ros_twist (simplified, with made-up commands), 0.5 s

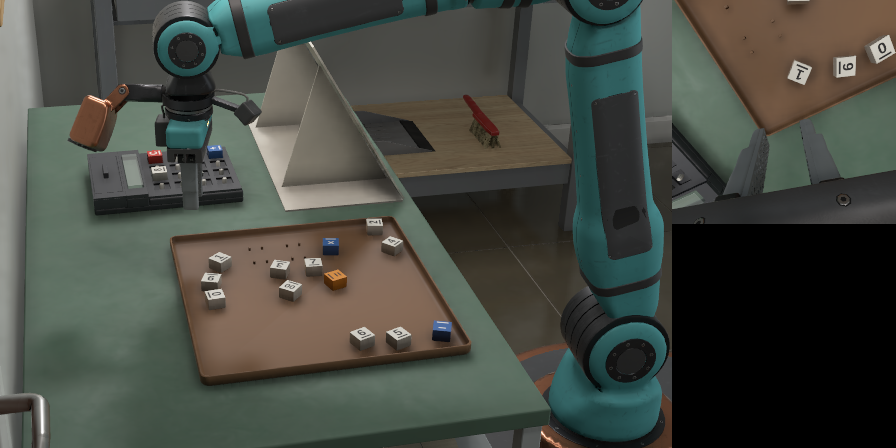R 713 -38 104, 0 -1 -100, 23 97 -1, 31. Base. Camera 821 1364 791, -19 -86 -46, -98 21 2

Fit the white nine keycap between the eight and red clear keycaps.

twist: {linear: {x: -0.019, y: 0.136, z: -0.087}, angular: {x: -0.01, y: 0.00, z: -0.16}}
gripper: {position: 0.031}
cmd_vel: {linear: {x: 0.000, y: 0.000}, angular: {z: 0.000}}
